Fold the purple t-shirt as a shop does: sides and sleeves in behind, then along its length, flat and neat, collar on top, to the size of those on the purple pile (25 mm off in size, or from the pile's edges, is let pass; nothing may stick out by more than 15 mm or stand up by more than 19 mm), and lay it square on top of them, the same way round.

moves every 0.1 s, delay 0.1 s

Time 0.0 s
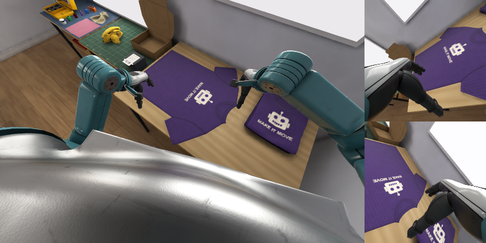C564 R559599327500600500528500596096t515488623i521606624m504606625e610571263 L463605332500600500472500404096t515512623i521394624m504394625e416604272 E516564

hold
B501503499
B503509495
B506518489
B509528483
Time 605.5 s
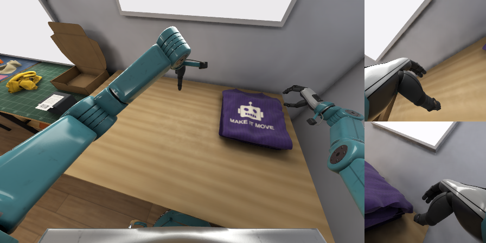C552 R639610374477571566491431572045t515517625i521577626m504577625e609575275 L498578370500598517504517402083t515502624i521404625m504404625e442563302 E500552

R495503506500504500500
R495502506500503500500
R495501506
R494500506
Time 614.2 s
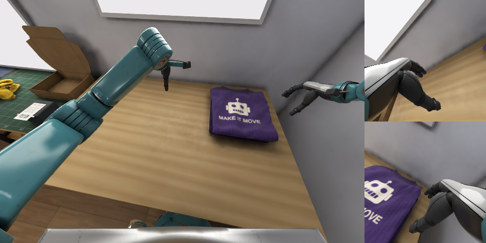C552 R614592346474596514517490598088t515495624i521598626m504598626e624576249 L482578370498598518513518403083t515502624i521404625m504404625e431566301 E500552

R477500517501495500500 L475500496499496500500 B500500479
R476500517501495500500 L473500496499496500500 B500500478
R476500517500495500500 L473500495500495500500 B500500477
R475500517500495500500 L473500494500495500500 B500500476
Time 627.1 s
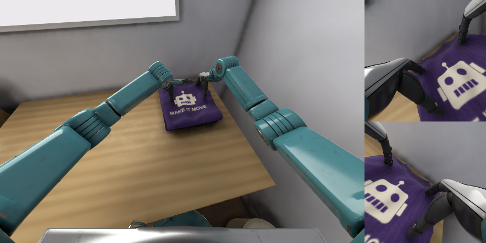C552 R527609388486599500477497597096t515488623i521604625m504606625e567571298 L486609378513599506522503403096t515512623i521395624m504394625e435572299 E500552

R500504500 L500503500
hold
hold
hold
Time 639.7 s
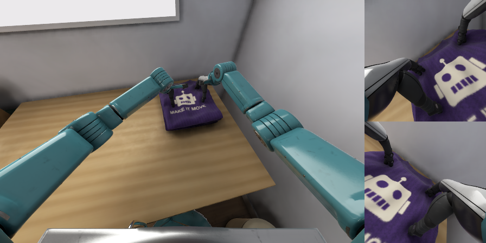C552 R527613389486599500477497597096t516491623i521604625m504604626e565572298 L486613379513599507522504403096t516508622i522395624m504396626e436573298 E500552

R500503503m501502500 L499503504
R500503503m501503500 Lm500497499
Rm500504500
Rm500505499 L499503502m500496499
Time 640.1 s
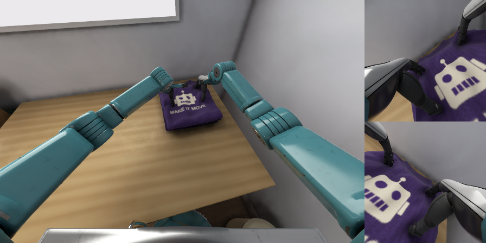C552 R527613390486599500477497597096t516492623i521604625m504602626e564571299 L486613380513599507522504403096t516508622i522395624m504397626e436573299 E500552

Rm500505499 Lm500496500
Rm500505499 Lm500495500
hold
Rm499504500
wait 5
Rm499502500
Lm500496500
hold
R500503501
hold
Rm500501499 Lm500498500
hold
hold
hold
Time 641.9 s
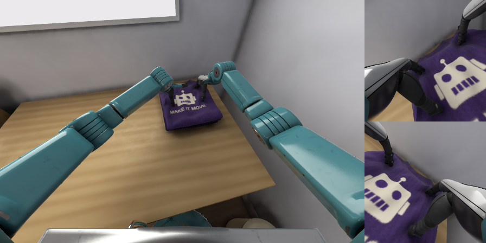C552 R526613390486599500477497597096t516491623i521604625m504607625e564570299 L486613381513599507522504403096t516508622i522395624m504393626e437573299 E500552

Lm499498500
Rm499501501
Lm499499500
hold
hold
R500503501m500501500
hold
hold
hold
hold
Lm500499499
hold
Rm500501500
Lm500499500
hold
Rm499500500
hold
Lm500499501
hold
Rm500501500
hold
hold
Lm499499500
hold
hold
Rm501500500
hold
hold
Rm499500500
Lm500500499
hold
hold
hold
Lm500500501
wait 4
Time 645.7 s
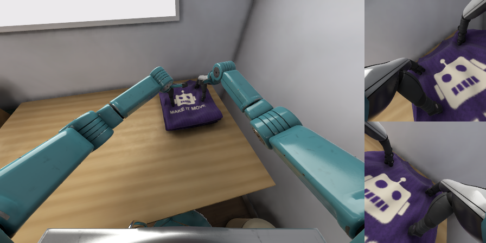C552 R526613390486599500477497597096t516491623i521604625m504606626e564570299 L486613381513599507522504403096t516508622i522395624m504394626e437573299 E500552

hold
hold
Lt499499500
Rm500499500
hold
Rm500499501
Lt500499500
hold
hold
hold
Lm499499500
Lm499499500
Lm499499501
hold
hold
Rt501501500m501500500
hold
hold
Rt500501500
Lm500500499
Rm499500500
hold
hold
hold
hold
hold
Rt499501500
Lt501499500
hold
hold
Lm500500501
hold
hold
Rm500499500
hold
Lt499500500
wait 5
Rm500500501
Rt500501500
Rm500499501
hold
Lm499499499
hold
hold
L500503500
R501503499 L500503499t500499500
R501503498 L500502498
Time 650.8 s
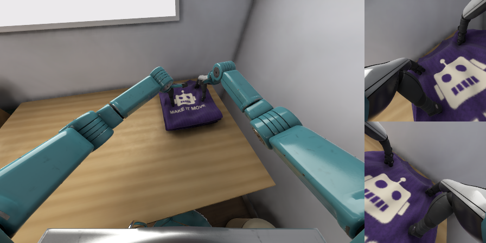C552 R526613390486599500477497597096t516492622i521604625m504606626e564570299 L486613381513599507522504403096t516508622i522395624m504393625e437573299 E500552

R501503497 L500502497m500500501
R501503496m500499500 L500503496m500501501
R501503495 L500503496
R501503496 L501502496m500503501
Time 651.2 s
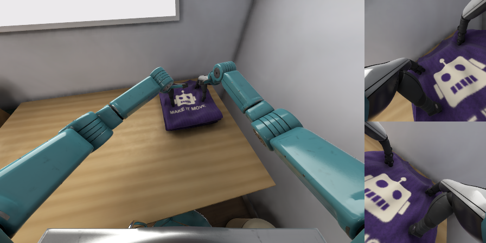C552 R527613389486599500477497597096t516493622i521604625m504608625e565572298 L487613379513599507522504403096t516506622i522395624m504391625e436574298 E500552

R502503496m500497500 L501502496
R502502496 L501502496m500504501
R502502496m500496500 L501502495
R501503496t500499500 L501502495t501501500m500504501
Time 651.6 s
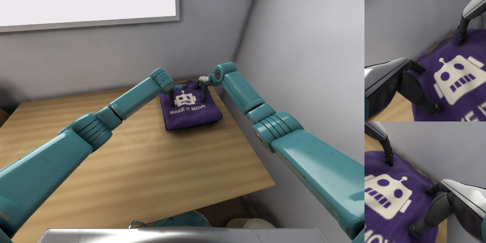C552 R527613387486599500477497597096t516493622i521604625m504608625e567573297 L487613378513599506522504403096t516506622i522395624m504392625e435574298 E500552

R501502496 L501502496m500505501
R501502497 L501502497499500500500
R502502497m500498501 L501502497
hold
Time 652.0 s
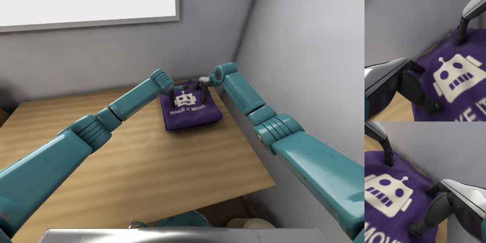C552 R527613386486599500477497597096t516493623i521604625m504606625e568575296 L487613376513599506522503403096t516506622i522395624m504393625e435575297 E500552

Rt501499500
Rm499497501 Lt500502500m499504501
hold
hold
hold
hold
Lm500504500
hold
Rt500499500
hold
hold
hold
Rt499500500
Lm500502501
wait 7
Lm500502500
hold
hold
hold
hold
hold
Rm500498500
hold
hold
Rt500499500 Lt499501500
Lm499501501
hold
hold
Lm500502500
hold
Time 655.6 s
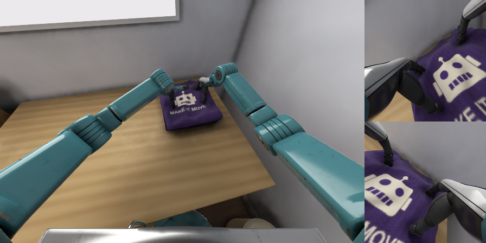C552 R527613386486599500477497597096t516493623i521604625m504606625e568575296 L487613376513599506522503403096t516506623i522395624m504394625e435575297 E500552

hold
Lt500502499
hold
hold
Rt500499499m500498501
Lt500501500
hold
hold
hold
hold
Rm499497500
hold
hold
hold
Rm500498501
hold
Lt501501500
hold
hold
hold
hold
hold
Rm500498500
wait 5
Rt501499500
hold
hold
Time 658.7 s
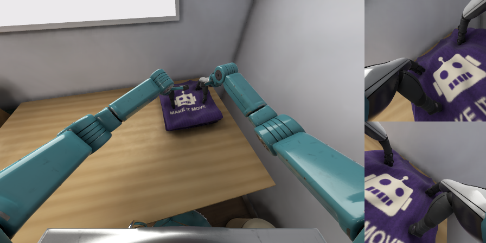C552 R527613386486599500477497597096t517493622i521604625m504606625e568575296 L487613376513599506522503403096t517506623i522395624m504394626e435575297 E500552

Lm500501501
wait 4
Lm500502500
hold
Rm499499500
hold
hold
Rm499498501
hold
hold
hold
Rm500498500
hold
Rt500499500
Lt500502500
hold
hold
Rm500499501 Lm500501500
hold
hold
Lt500501499
hold
hold
Rm500498500 Lm500502500
Lt500501500
Rt499500500
hold
hold
hold
Rm499498500
hold
Rt500499500 Lm499502501
L500502499
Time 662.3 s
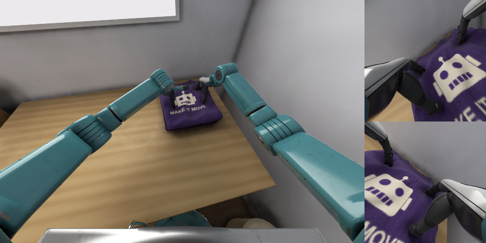C552 R527613385486599500477497597096t516493623i521604625m504606625e568575296 L487613376513599506522503403096t516506623i522395624m504394625e435575297 E500552

R501503499 L501502498
R501503497m500499500 L501502497m500502501
R502503496 L501502496
R502503495 L501502496
R502503495 L501502496
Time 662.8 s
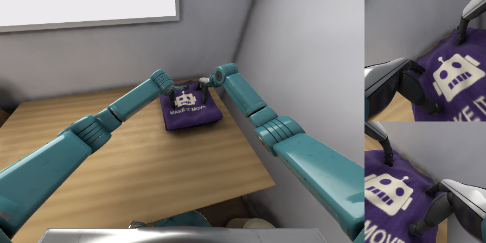C552 R527613385486599500477497597096t516493623i521604625m504607625e569576296 L487613375513599506522503403096t516506623i522395624m504393625e434575297 E500552

R502503496 L501502496
R502502496m500497501 L501502496
R502502495 L501502496m500504500
R502502496 L501502496
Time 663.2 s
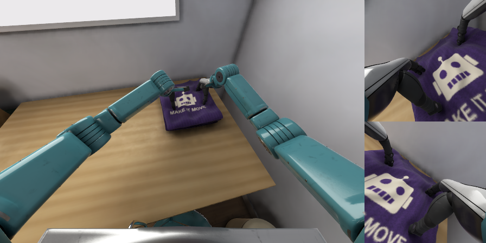C552 R528613383486599500477497597096t516493623i521604625m504607625e570577295 L488613374513599506522503403096t516506623i522395624m504393625e434576297 E500552

R502503497
R501503497 L500502498
Rm500497501 L500502498m500503501
Rm500496501
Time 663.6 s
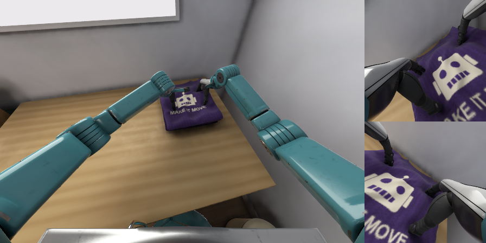C552 R528613382486599500477497597096t516494623i521604625m504607625e571578294 L488613373513599506522503403096t516506623i522395624m504394625e433577296 E500552

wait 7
Rm499496501
hold
Rm500495501
hold
hold
Rm500496500
hold
Lm500502500
hold
hold
hold
Rm500497501
hold
hold
Rm500497501 Lm499503501
hold
hold
hold
Rm499498500
hold
hold
Rm500498500 Lm500503501
hold
Rt501499499
hold
Lm500503500
hold
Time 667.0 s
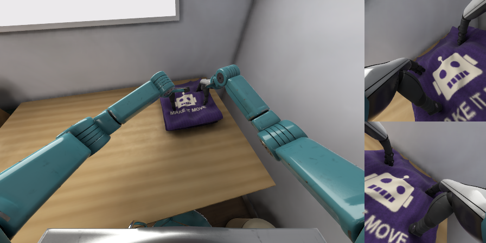C552 R528613382486599500477497597096t517494622i521604625m504606625e571578294 L488613372513599506522503403096t517506623i522395624m504394626e433577296 E500552

hold
hold
hold
Rt500499500
hold
hold
Rm500497501
Lt499501500
hold
Lm500502501
hold
hold
Rm500498501
hold
Lm499502500
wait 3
Lm500503500
hold
R501502499m500497500
R501500499 L500500499
R500497499 L500496499
R500492500m499498500 L500492500m500502501
R501487500 L500488500
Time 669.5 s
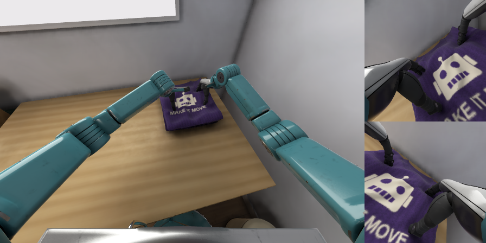C552 R528612381486599499477497597096t517493622i521604625m504605625e571578294 L488612372513599506522503403096t516506623i522395624m504395625e433576296 E500552

R501485500t499497501 L500485499t499504500e497492504
R502485499t499495501m500501500 L499485498t499505501m500499500
R504486497501500501500m501502500 L498486496501500499500m500498499
R506486495501500502500 L498487493502500499500t500502500
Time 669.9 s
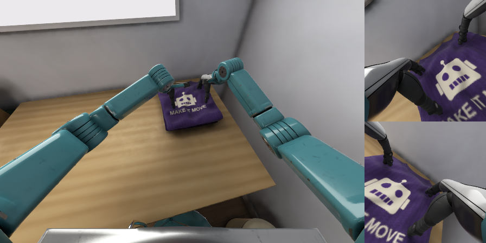C552 R529606381486599500477497597096t516489623i521604625m503605625e572576294 L488606371513599506522503403096t515511623i522395624m504395626e432574297 E500552

R509488492501500502500 L496488490502500499500m500499500
R511488490501500502500 L495489487502500499500
R514490488502500503500e520505491 L494490484503500498500
R515491488502500504500e522505489 L494491482503500498500
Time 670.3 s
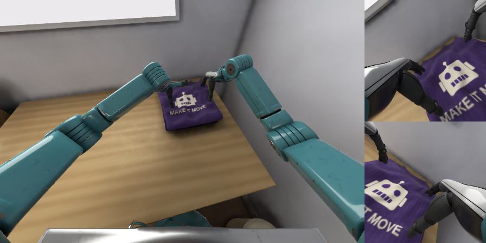C552 R533601377483599502478494597096t516488623i521604625m504606625e577578293 L486601367515598510522506403096t515512623i522395624m504394625e428575296 E500552

R515493488502500504500 L494493482503500498500
R513495489502500503500 L495495484503500499500
R510498492 L496497489502500499500
R506499495500499501500 L497498493
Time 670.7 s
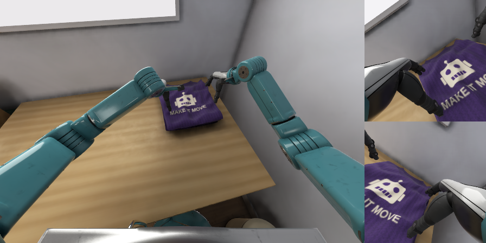C552 R538598373478597505478490597096t516488623i521604625m504606625e586581288 L484598360517597515523510403096t515512623i522395624m504394625e422577293 E500552

R503500498
hold
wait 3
R500499500
hold
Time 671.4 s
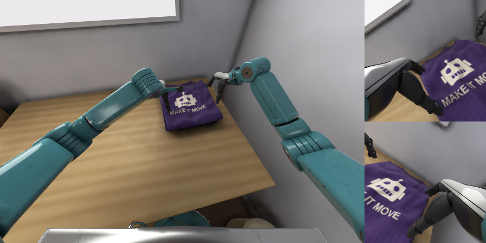C552 R540598372478597505477490597096t516488623i521604625m504606625e587581287 L483598359518597514523510403096t515512623i522395624m504394625e420578293 E500552

hold
hold
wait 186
R496500504500500499500 L501500505499500500500
R492501509499500498500 L502501511498500501500
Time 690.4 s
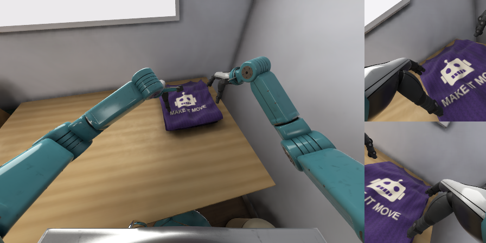C552 R540598372478597505477490597096t516488623i521604625m504606625e587581287 L483598359518597514523510403096t515512623i522395624m504394625e420578293 E500552

R487502516497501496500 L503502519496500502500
R484504521496501494500 L503504525494500503500
R484507520496500494500 L503507525494500503500
R486509516497500495500 L503509521495500503500
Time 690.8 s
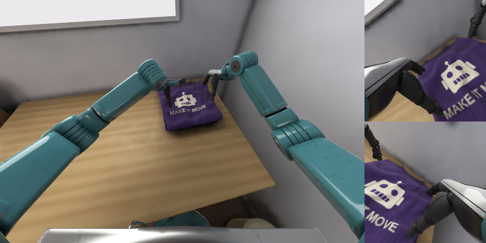C552 R534599379484599500477496597096t516488623i521604625m504606625e580576293 L484599367515599507522504403096t515512623i522395624m504394625e426575296 E500552

R491511512498500496500 L502511514496500502500
R494514508498500497500 L502514509497500502500
R496519504498500498500 L501519506498500501500
R498522503499500498500 L501522504499500501500e504503499
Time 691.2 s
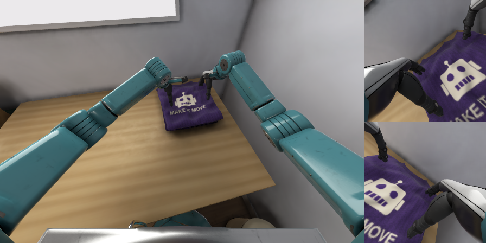C552 R531605383489599496477501597096t516488623i521604625m504606625e572572297 L485605373511599501522499403096t515512623i522395624m504394625e432572298 E500552

R499520501 L500519502499500501500
R499513501 L500513501
R500506500
hold
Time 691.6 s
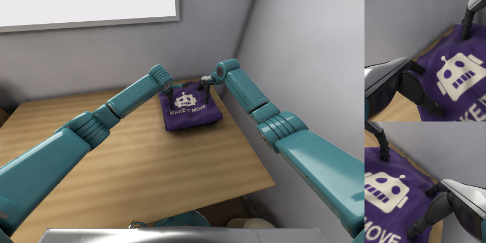C552 R530612384490599495477502597096t516488623i521604625m504606625e569573297 L486612374510599500522498402096t515512623i522395624m504394625e434573298 E500552

hold
L499501500
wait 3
Rm499500500
hold
R500501500 L500501500
R500502500 L500502500m500500499
hold
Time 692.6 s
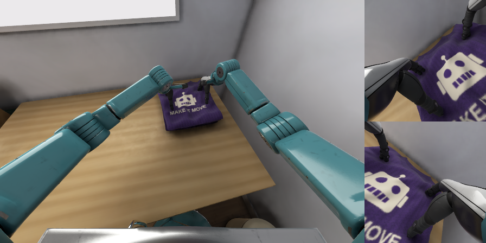C552 R530612384490599496477502597096t516488623i521604625m504606625e569573297 L485612374510599500522498402096t515512623i522395624m504394625e434573298 E500552

hold
R500501500
hold
Rm501500500 Lm500500501
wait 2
Rm500499500
L500501500
R500501500 L500502500m500501500
R500502500 L500503500
hold
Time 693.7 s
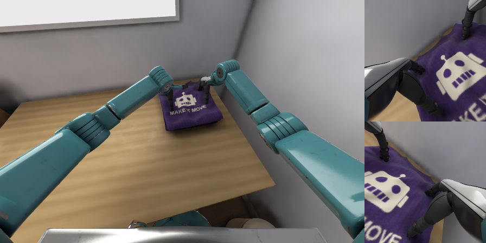C552 R530612384490599496477502597096t516488623i521604625m504606625e569573297 L485612374510599500522498402096t515512623i522395624m504393625e434574298 E500552

R500502500499500500500 Lm500501501
hold
hold
hold
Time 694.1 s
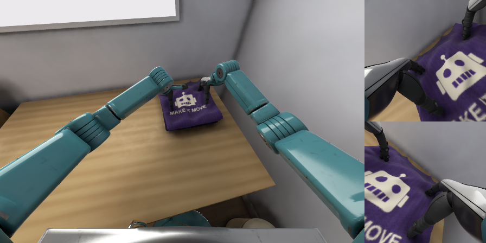C552 R530613384490599496477502597096t516488623i521604625m504607625e569573297 L485613374510599501522498402096t515512623i522395624m504394626e434574298 E500552

hold
hold
R500502500
R500503500
Rm499498501 Lm499502500
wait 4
R500502501 L500502501
R500502502m500498501 L500502502
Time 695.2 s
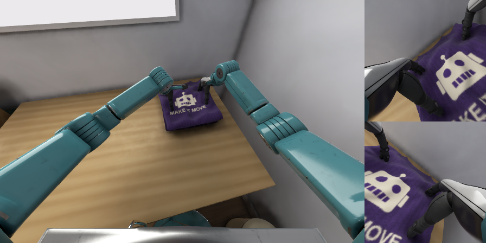C552 R530613384490599496477502597096t516488623i521604625m504607625e569574297 L485613374510599501522498402096t515512623i522395624m504394625e434574298 E500552

R499502503 L499501503
R499502503 L499501503
R499502503m500499500 L499502503
R499502503 L499502504m500499500
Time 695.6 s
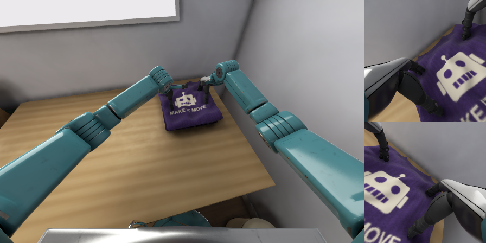C552 R530613385490599496477502597096t516488623i521604625m504605626e568573297 L485612375510599501522498402096t515512623i522395624m504396625e434573298 E500552

R499502504m500501500 L499502504m500498500
R499502504m501503500 L499502504m500497500
R499502503 Lm500496500
R499503503m500505499 L500502503
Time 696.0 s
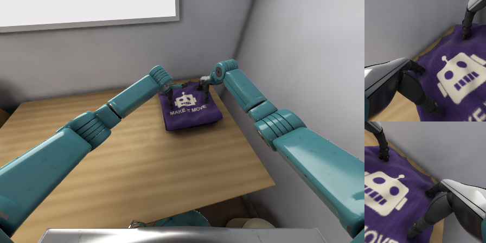C552 R530613386490599496477502597096t516488623i521604625m504602626e567571298 L485613376510599501522498402096t515512623i522395624m504397625e435573299 E500552

Rm500505499 Lm500495500
Rm500506499
R500502501
Rm499505499 Lm500496499
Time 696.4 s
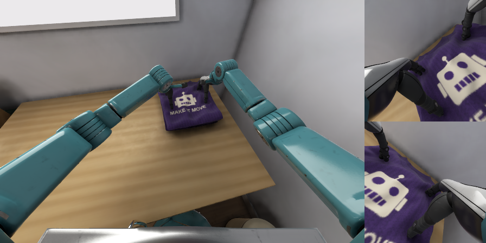C552 R530613387490599496477502597096t516488623i521604625m505605625e566571299 L485612376510599501522498403096t515512623i522395624m504395626e435573299 E500552

Rm499505500 Lm500496499
Lm500495499
hold
hold
hold
Lm500497500
Rm499504499
hold
hold
hold
Rm499503500
hold
Lm500498499
Rm499502500
hold
Lm499498500
hold
hold
hold
Rm499502500
hold
Rm499501500
hold
hold
Rm500501500
hold
Lm500498500
Lm500498501
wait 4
Rm499500500
Lm500498499
hold
Lm500497499
hold
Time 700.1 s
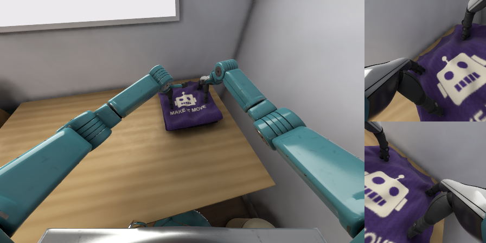C552 R530613387490599496477502597096t516488623i521604625m504606625e566571299 L485613376510599501522498402096t515512623i522395624m504394625e435573299 E500552

hold
hold
hold
Rm500500501
hold
hold
hold
hold
Lm499498500
hold
hold
Rm499500500
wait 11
Lm500498499
Rm500500499
hold
Lm500498500
hold
Rm499499501
Ri500502499
hold
Lm500498501
hold
Rm500500501
Ri500504499
